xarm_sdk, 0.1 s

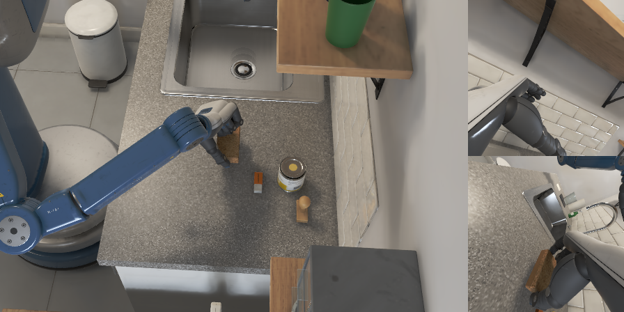R 688 -253 59, 44 -1 -90, 2 100 0, 70, tips 22 5 177, 22 131 178, 9 63 89, -14 59 80, -31 60 72. L 798 23 386, 39 -86 -32, -92 -32 -24, 136, tips 21 15 175, 30 -148 177, 6 -149 178, -18 -150 173, -40 -147 146. Camera 727 -1107 1327, -1 54 -84, 100 5 2
right.set_servo_cartesian([688.3, -253.2, 58.7, 179.9, 26.1, 179.0])
right.set_gripper_position(439)
right.move_thumb(21.7, 5.3, 176.6)
right.move_index(21.6, 130.8, 178.0)
right.move_middle(8.7, 63.2, 88.9)
right.move_ring(-14.4, 59.4, 80.0)
right.move_little(-31.1, 59.6, 72.3)
left.set_servo_cartesian([797.7, 23.2, 385.9, -143.5, -66.3, -104.7])
left.set_gripper_position(850)
left.move_thumb(21.3, 15.4, 175.3)
left.move_index(29.9, -148.5, 177.0)
left.move_middle(5.6, -149.0, 177.9)
left.move_ring(-17.8, -149.9, 172.6)
left.move_little(-39.9, -147.0, 145.9)

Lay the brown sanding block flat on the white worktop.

right.set_servo_cartesian([661.6, -298.5, 57.0, 180.2, 25.5, 179.1])
right.set_gripper_position(345)
right.move_thumb(22.7, 24.3, 176.6)
right.move_index(22.5, 111.6, 178.6)
right.move_middle(8.7, 63.6, 88.9)
right.move_ring(-14.5, 60.5, 79.5)
right.move_little(-30.5, 59.5, 72.1)
left.set_servo_cartesian([797.7, 22.9, 385.9, -143.4, -66.3, -104.7])
